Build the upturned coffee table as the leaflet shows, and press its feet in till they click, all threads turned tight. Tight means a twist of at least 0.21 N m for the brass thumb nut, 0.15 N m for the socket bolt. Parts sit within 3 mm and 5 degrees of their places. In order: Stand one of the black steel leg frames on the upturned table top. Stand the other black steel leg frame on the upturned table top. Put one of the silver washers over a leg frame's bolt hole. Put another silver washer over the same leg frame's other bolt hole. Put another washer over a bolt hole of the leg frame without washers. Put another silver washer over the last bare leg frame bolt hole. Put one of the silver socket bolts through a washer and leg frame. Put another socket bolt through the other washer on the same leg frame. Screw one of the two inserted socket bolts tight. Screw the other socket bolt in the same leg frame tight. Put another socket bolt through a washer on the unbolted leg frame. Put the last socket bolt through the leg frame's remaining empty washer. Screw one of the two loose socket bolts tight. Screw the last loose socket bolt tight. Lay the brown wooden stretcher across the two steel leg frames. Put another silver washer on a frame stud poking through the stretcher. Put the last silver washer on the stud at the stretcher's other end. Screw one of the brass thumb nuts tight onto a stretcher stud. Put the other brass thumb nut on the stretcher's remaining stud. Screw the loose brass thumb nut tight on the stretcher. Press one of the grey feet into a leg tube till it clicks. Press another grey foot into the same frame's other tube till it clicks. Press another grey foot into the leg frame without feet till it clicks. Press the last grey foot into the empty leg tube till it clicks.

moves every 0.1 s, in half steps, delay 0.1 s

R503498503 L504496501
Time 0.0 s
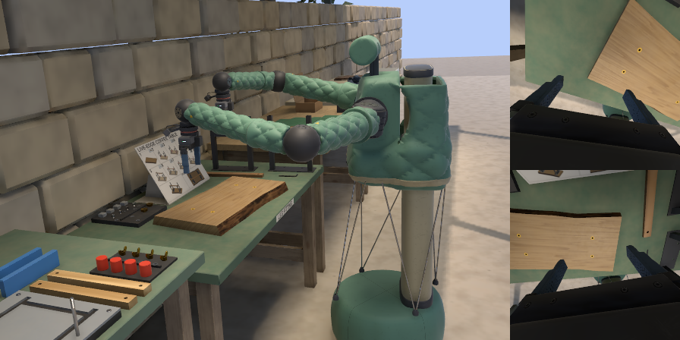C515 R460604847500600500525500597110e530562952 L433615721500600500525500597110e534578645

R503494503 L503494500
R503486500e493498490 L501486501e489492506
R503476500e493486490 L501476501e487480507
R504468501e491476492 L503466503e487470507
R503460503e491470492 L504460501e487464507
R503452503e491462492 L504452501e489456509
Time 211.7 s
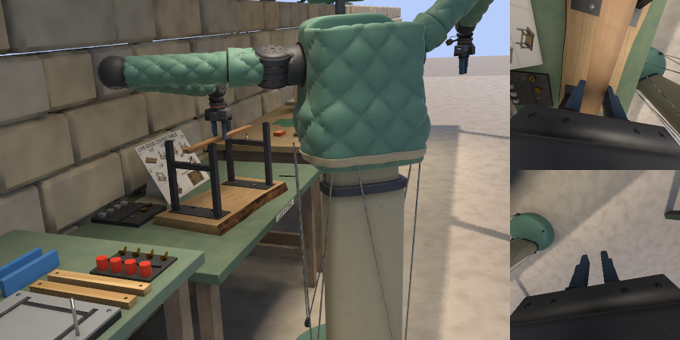C515 R739558859500600500571500570023e733438750 L456606796500600500587500450036e377521701

hold
hold
hold
hold
hold
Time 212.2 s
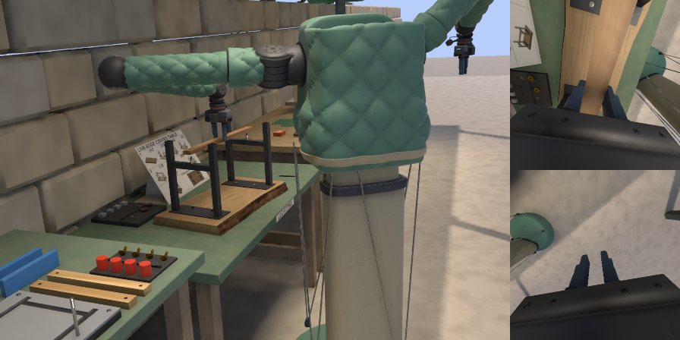C515 R739558859500600500571500570023e733438750 L456606795500600500587500450036e378521701

hold
hold
L500502497500498500500
L500508497
L500512497
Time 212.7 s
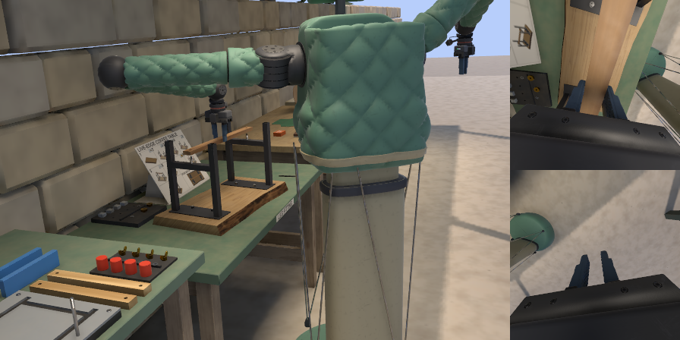C515 R739558859500600500571500570023e733438750 L456607796500600500587500451036e378521701

L500512497
L500510497e499508513
L499506499
L499506499
L499506499
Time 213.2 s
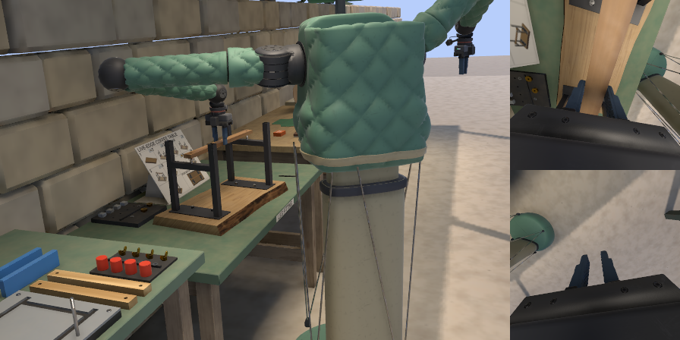C515 R739558859500600500571500570023e733438750 L456611796500600500587500451036e377523702

hold
hold
hold
L500506497
L500516497
L500520497
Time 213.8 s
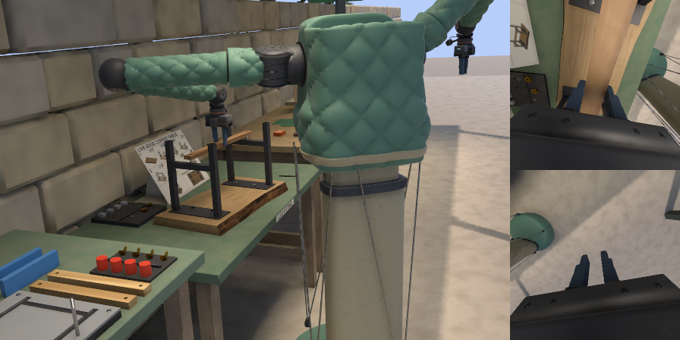C515 R739558859500600500571500570023e733438750 L456613796500600500587500451036e377523703

L500518497
L499512499
L499508499
hold
hold
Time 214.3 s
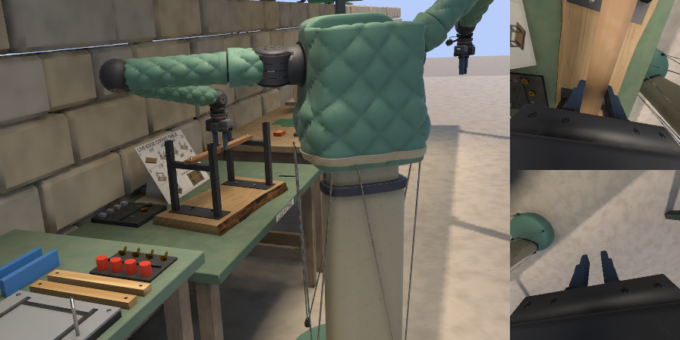C515 R739558859500600500571500570023e733438750 L456617796500600500587500451036e378524704

hold
hold
L500500497500500500513
hold
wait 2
L497488497
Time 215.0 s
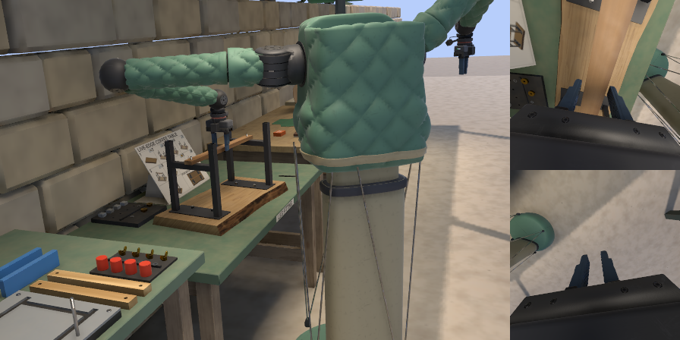C515 R739558859500600500571500570023e733438750 L456617796500600500587500451049e378524704

L497468497
L499448499
L501434499
L500420500
L499406499
